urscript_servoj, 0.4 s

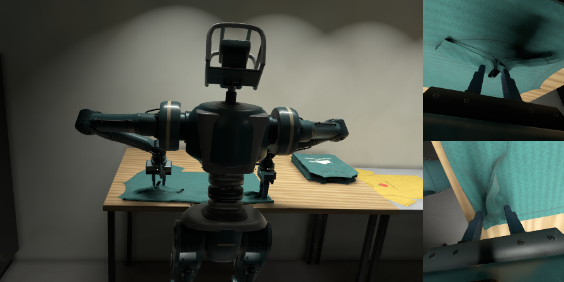R joints 85 62 -123 140 -121 69 -8, 251 -221 32, -1 0 -100, 100 3 -1, 42. L joints 83 73 -124 144 -152 66 -92, 311 255 50, 41 0 -91, -1 100 0, 33. Torso joints 448. Base. Camera -1194 193 695, 95 -11 -28, -9 -99 7
servoj([1.4793, 1.0844, -2.1435, 2.4372, -2.1184, 1.1976, -0.1343]) # right
rq_move(157) # right
servoj([1.4462, 1.2823, -2.1672, 2.5058, -2.6515, 1.1458, -1.6011]) # left
rq_move(179) # left
set_torso([0.448])
set_base([0.000, 0.000, 0.0000])

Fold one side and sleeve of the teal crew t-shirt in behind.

rq_move(180) # right
rq_move(193) # left
